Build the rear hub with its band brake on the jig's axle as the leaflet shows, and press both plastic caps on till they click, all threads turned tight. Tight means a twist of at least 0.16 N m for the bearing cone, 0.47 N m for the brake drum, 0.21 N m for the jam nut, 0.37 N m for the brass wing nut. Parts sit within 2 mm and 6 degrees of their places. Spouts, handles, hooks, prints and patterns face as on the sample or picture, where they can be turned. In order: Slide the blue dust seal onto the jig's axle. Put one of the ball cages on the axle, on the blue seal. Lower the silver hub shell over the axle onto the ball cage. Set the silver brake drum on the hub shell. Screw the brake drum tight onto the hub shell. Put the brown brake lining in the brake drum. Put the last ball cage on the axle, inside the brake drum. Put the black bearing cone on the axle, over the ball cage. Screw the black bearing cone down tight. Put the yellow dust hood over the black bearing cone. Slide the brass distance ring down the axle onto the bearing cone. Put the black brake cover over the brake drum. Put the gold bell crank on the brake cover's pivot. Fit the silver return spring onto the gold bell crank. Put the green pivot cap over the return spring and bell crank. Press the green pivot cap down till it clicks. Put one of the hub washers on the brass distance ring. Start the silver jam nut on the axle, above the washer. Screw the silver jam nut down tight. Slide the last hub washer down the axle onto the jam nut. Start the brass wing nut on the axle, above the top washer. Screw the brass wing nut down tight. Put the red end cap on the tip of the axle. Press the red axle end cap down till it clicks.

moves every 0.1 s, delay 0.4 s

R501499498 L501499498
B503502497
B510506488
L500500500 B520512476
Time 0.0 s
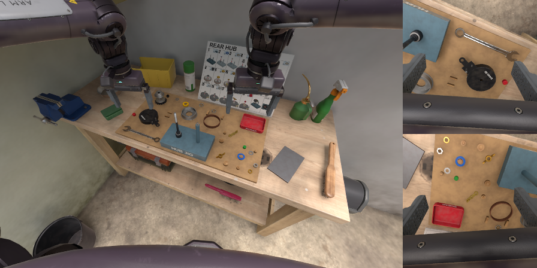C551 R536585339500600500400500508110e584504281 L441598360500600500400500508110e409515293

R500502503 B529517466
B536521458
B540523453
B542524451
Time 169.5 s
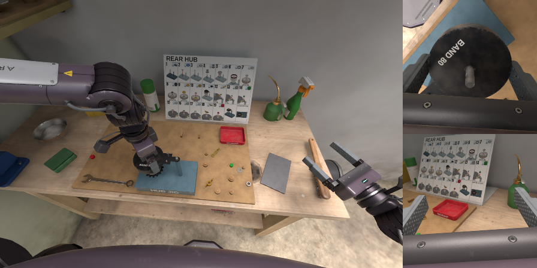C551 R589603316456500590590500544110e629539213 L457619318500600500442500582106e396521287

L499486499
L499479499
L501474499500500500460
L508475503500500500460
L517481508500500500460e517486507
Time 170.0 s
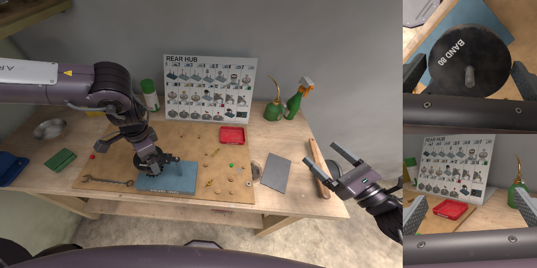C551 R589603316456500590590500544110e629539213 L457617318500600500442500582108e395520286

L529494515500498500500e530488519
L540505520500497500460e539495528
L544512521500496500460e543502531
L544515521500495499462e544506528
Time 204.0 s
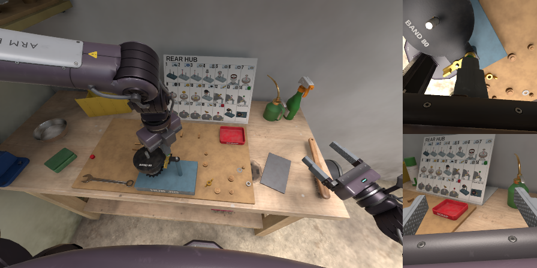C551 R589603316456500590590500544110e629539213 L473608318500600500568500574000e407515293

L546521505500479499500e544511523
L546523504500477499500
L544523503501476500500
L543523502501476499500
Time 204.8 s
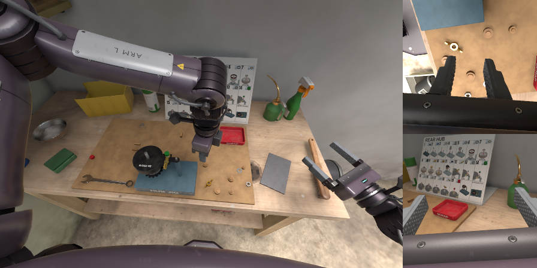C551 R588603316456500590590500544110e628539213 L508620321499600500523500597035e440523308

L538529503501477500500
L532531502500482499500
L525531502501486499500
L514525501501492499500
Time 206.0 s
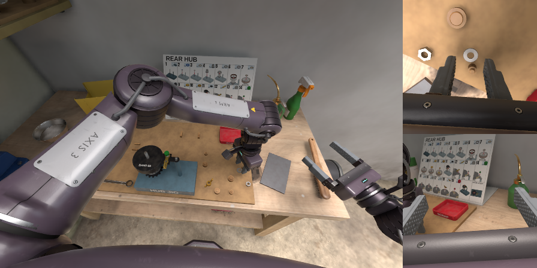C551 R588602316456500590590500544110e628539213 L540646324500600500465500594035e473547307

L498511499
L499512500
L499510499
L499506499
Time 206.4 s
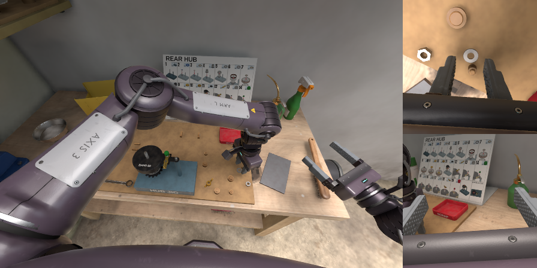C551 R588602316456500590590500544110e628539213 L539648324500600500466500594035e473548307

L498503499
L498501499
hold
L499499499500500500481
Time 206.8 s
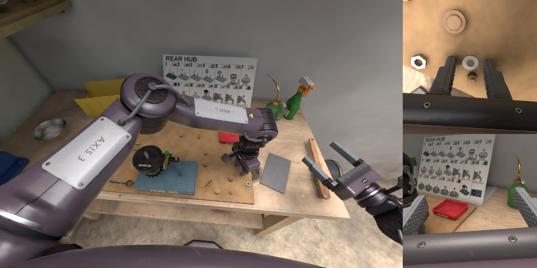C551 R588602316456500590590500544110e628539213 L539653325500600500466500594035e474551307

hold
hold
hold
hold
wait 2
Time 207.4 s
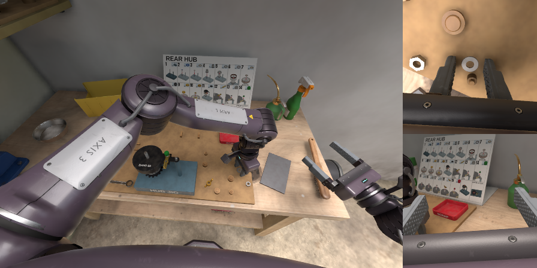C551 R588602316456500590590500544110e628539213 L539653325500600500466500594035e474551307

L499500499500500500494
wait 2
L498493499e501494501
L496486498e497488502
L490474499
L484464497
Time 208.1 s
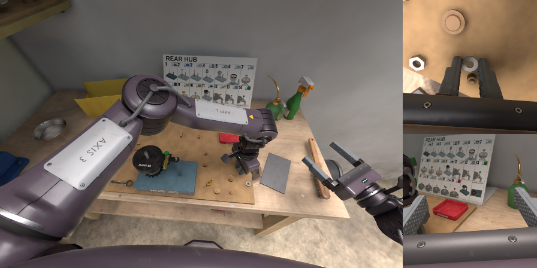C551 R588602316456500590590500544110e628539213 L539653325500600500466500594021e474551307

L477458497
L473456497
L471455497e471466500
L470456496e472461495
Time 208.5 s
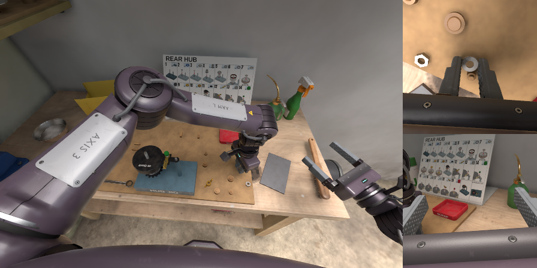C551 R588603316456500590590500544110e628539213 L537645324500600500466500594021e469544309

L467459496e469465493
L463463496e467466490
L458468496e463471489
L454474496e459480489
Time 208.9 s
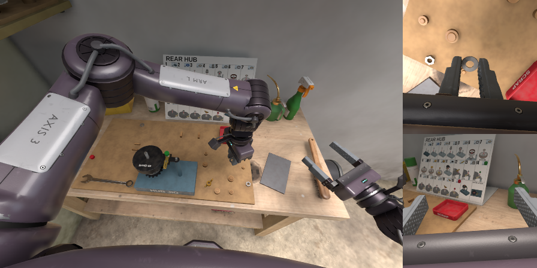C551 R588603316456500590590500544110e628539213 L526626323500600500466500594021e455529309

L451479495
L450484496e457486484
L449490495e459485479
L448494495e459491479
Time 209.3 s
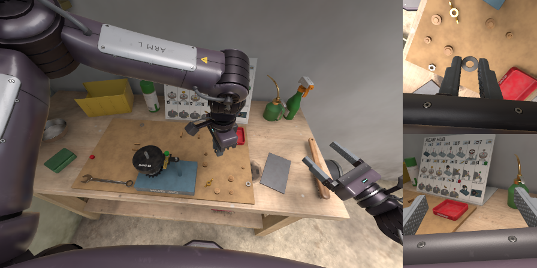C551 R588603316456500590590500544110e628539213 L509611322500600500466500594021e437517305

L447497495e458500480
L448499495e459504479
L452500496
L460499496
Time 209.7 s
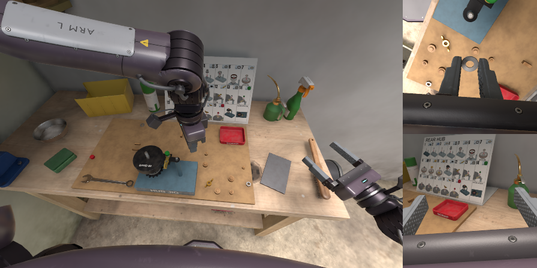C551 R589603316456500590590500544110e628539213 L487605321500600500466500594021e417512296

L471499497
L483500498
L492500498
hold
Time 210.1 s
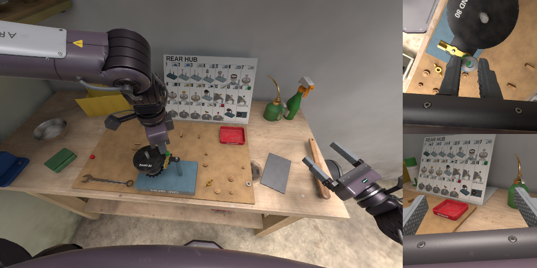C551 R589603316456500590590500544110e629539213 L466604319500600500466500594021e400515287

hold
hold
L496501498
L492502498
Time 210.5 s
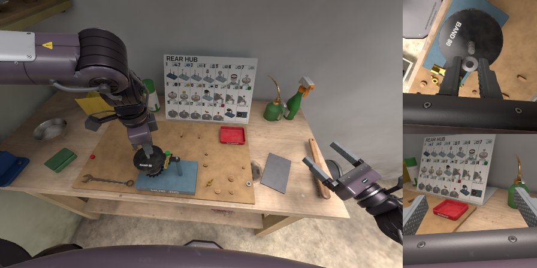C551 R589603316456500590590500544110e629539213 L460604319500600500466500594021e397516284

L492503497
L493503497
L496504498
L498505499
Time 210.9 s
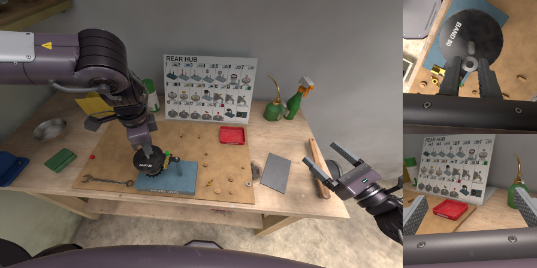C551 R589603316456500590590500544110e628539213 L459605318499600500466500594021e396516284

L499505499
L499505499
L499506499
L499507499
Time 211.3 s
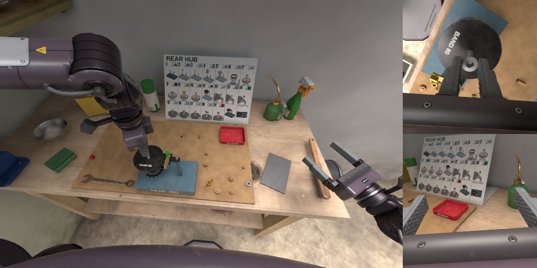C551 R589603316456500590590500544110e629539213 L457607318500600500466500594021e395518283

L499510499e503501504
L499513499e504502505
L499511499
L499507499
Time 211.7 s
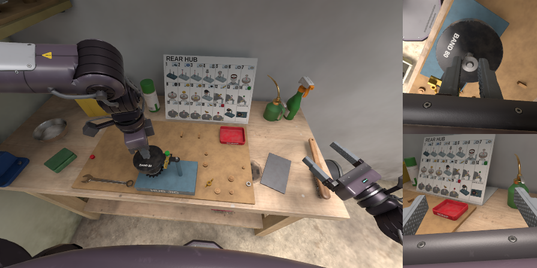C551 R589603316456500590590500544110e629539213 L457609318499600500466500594021e395519284

L499503499
hold
hold
L499499499500500500511
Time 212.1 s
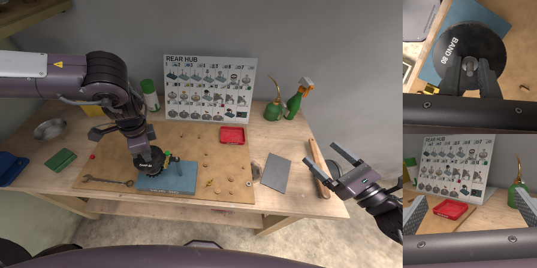C551 R589603316456500590590500544110e629539213 L457614318499600500466500594021e395520286

hold
hold
L499500499
hold
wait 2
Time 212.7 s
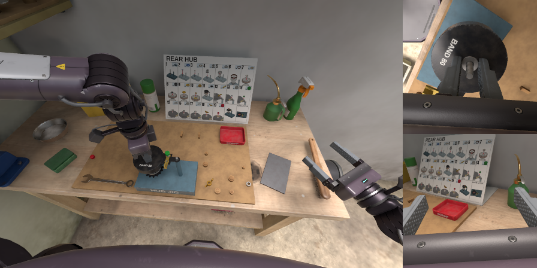C551 R589603316456500590590500544110e629539213 L457615318499600500466500594021e395520286

hold
L499493499
L499487499
L499490498e498502499
Le497509503
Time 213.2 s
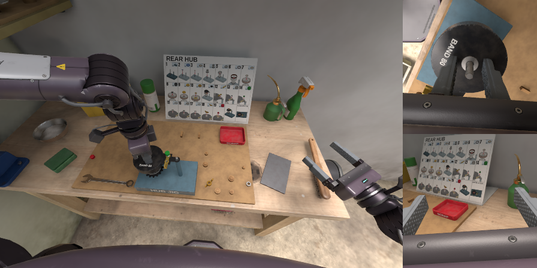C551 R589603316456500590590500544110e629539213 L457615318499600500466500594032e395520286

Le497512505
L501489500
L504475499e506481493
L517469498e517472497
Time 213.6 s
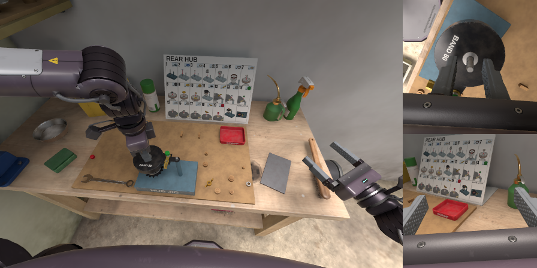C551 R589603316456500590590500544110e629539213 L457611318499600500466500594032e394521285

L534473495500501500500e526480511
L547485495500503500500e535487521
L551497496500503500500
L551506497500503500500
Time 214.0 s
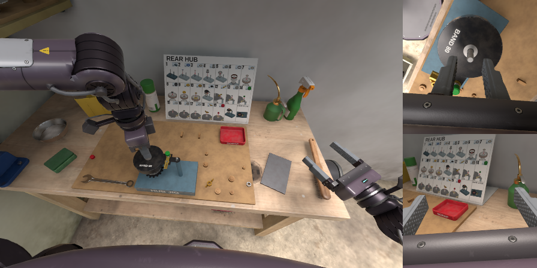C551 R589602316456500590590500544110e629539213 L461603318500600500466500594032e397516284

L550513496500503499500
L548518495500503499500e545503522
L546520495501503499500
L545523496501503499500
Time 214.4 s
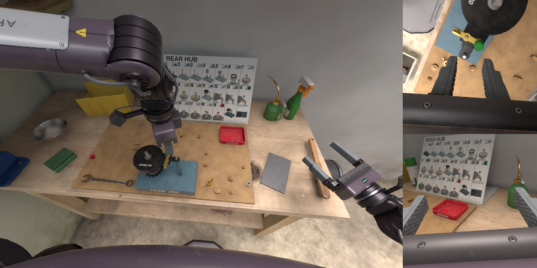C551 R589603316456500590590500544110e628539213 L482600316499600500469500595032e414511294

L545526496500503499500
L544527496500503499500
L543527496500503500500e549515507
L543528496501503500500e549516503
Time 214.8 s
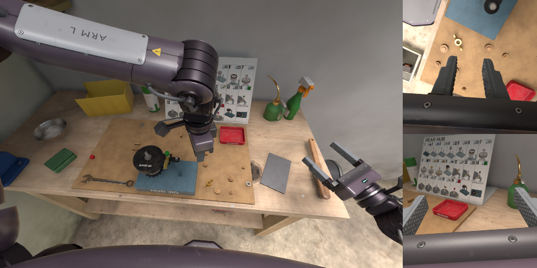C551 R589603316456500590590500544110e628539213 L503609315499600500474500597032e434515303

L543528496501503499500e548520500
L542529496500503499500e546522497
L541530496500503499500
L535532494
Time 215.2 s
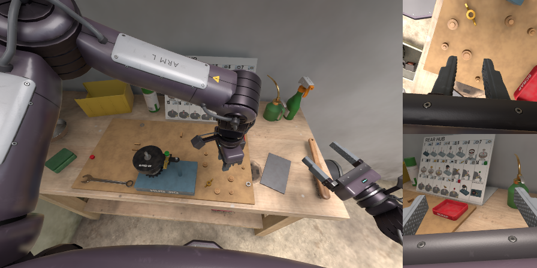C551 R588603316456500590590500544110e628539213 L523622313499600500478500598032e455522306

L526533492501502499500
L515528494e520528497
L506519496e508525501
L500510498e502517502
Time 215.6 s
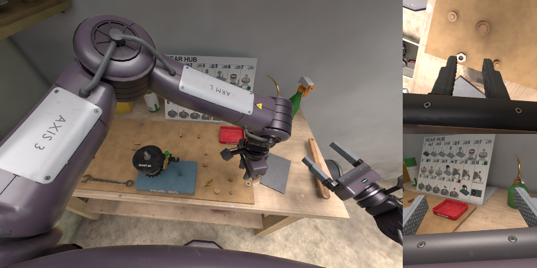C551 R588603316456500590590500544110e628539213 L541635311499600499482500598032e474532304

L498503499500500500500
hold
hold
L498504499
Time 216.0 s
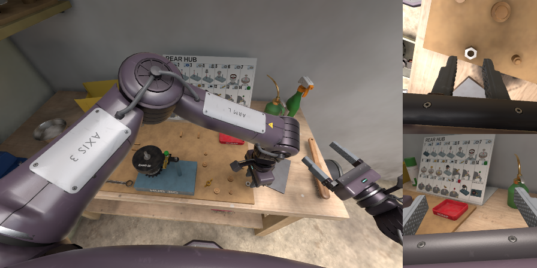C551 R588603316456500590590500544110e628539213 L546645309500600500483500599032e478542304

L498510499e501513501
L498514499e499519503
L498514500
L498511500
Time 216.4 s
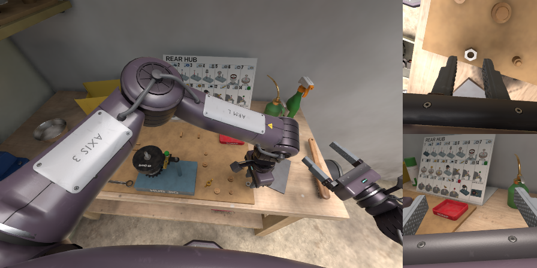C551 R588603316456500590590500544110e628539213 L546646310500600500483500599032e479543304

L499507499
L499503499
hold
L498500499
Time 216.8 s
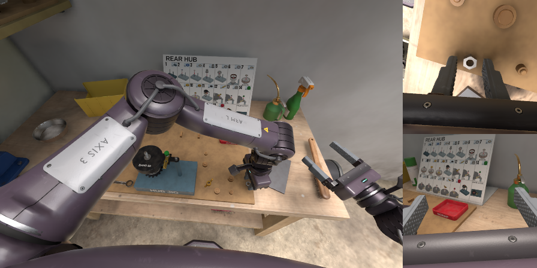C551 R588602316456500590590500544110e628539213 L545652310500600500483500599032e479549305

L499500499500500500478
hold
hold
hold
hold
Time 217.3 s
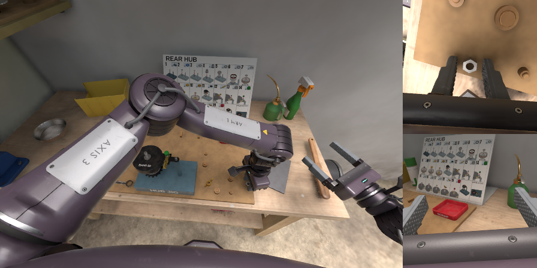C551 R588602316456500590590500544110e628539213 L545653310500600500483500599032e479550305

hold
L498499499500500499493
hold
L499499499
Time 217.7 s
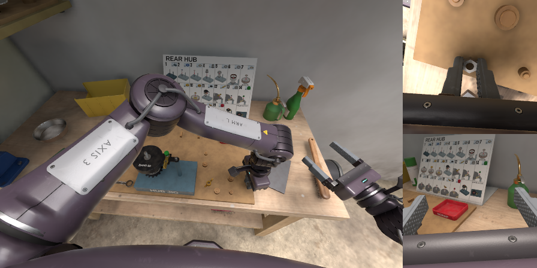C551 R588603316456500590590500544110e628539213 L545653310500600500483500599016e479550305

hold
hold
L498494499
L496487499
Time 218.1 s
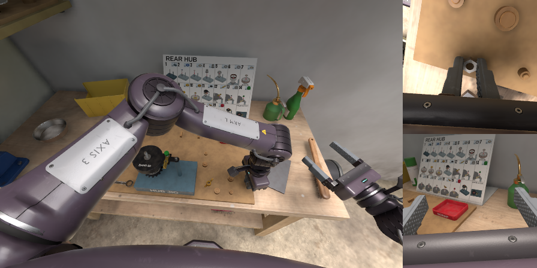C551 R588602316456500590590500544110e628539213 L545653310500600500483500599016e478550305

L488478500500499500500
L478471501500498500500
L469466503500495500500
L464465503500492501500
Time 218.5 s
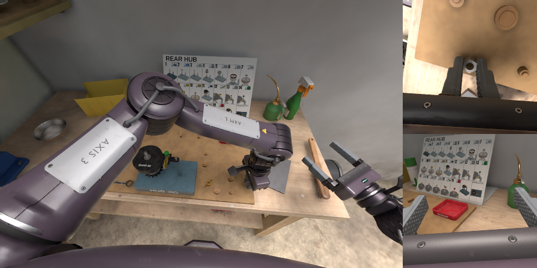C551 R588603316456500590590500544110e628539213 L545650310500600500484500599016e477548305

L462466503500491501500e466475505
L462467503500491500500e466467500
L462467502500490500500e464471498
L461468502499490501500e464473495
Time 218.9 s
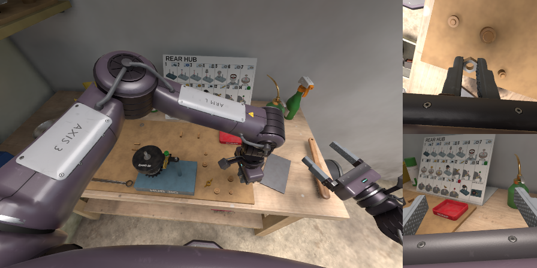C551 R588602316456500590590500544110e628539213 L533637311500600500476500597016e464540310

L460468503499490501500e464471491
L460468504500491500500e462476489
L459470503500491500500e462477486
L458471503499490501500e464476482
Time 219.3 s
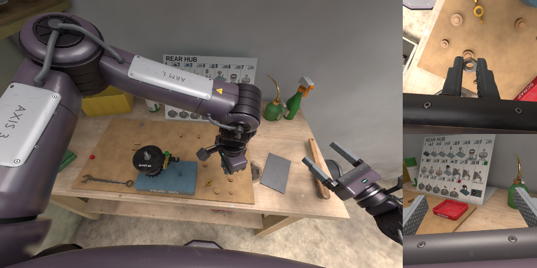C551 R588603316456500590590500544110e628539213 L517622313500600500462500593016e447527309

L457473504500490501500e464480480
L456476504500490500500e464481476
L454480504500490500500e463485475
L453484504500491500500e463495478
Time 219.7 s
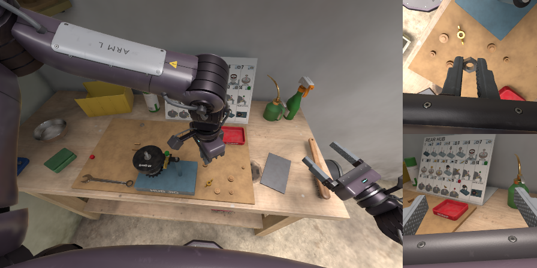C551 R589603316456500590590500544110e628539213 L499609315500600500449500586016e429516303

L451491504500491501500e463503480
L451498504500491501500e466507481
L456504504500494500500e471510483
L464508503500496500500
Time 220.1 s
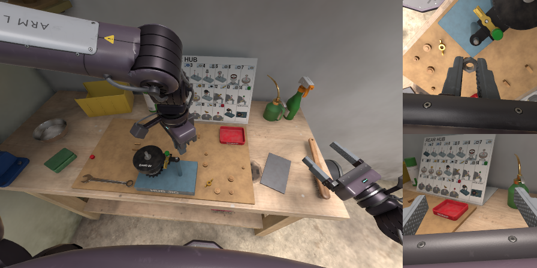C551 R589603316456500590590500544110e628539213 L480600317500600500437500578016e411510292

L478510501
L489509500
L496506499500500501500
hold
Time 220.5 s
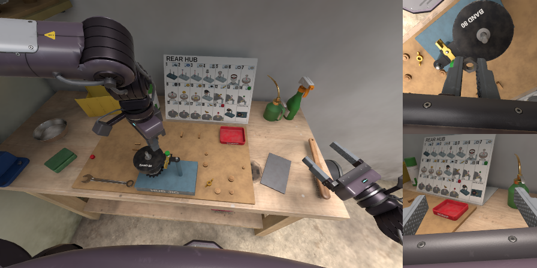C551 R589603316456500590590500544110e629539213 L461601319500600500429500571016e398514284

hold
L499499499
hold
L497501497
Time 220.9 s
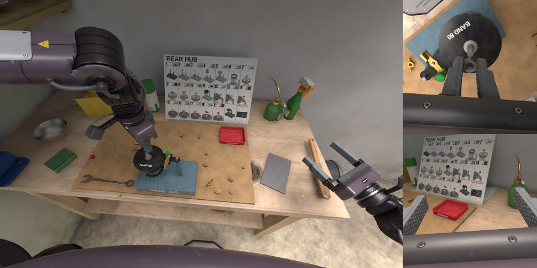C551 R589603316456500590590500544110e629539213 L458604319499600500429500570016e396516284

L495503496
L495505496
L496505497
L498505498
L499505499
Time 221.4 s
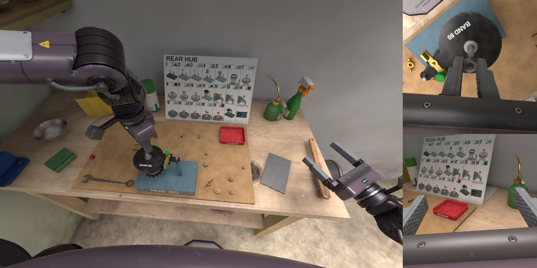C551 R589603316456500590590500544110e629539213 L458605319499600500429500570016e395516283

L499505499
L499506499
L499509499
L499511498
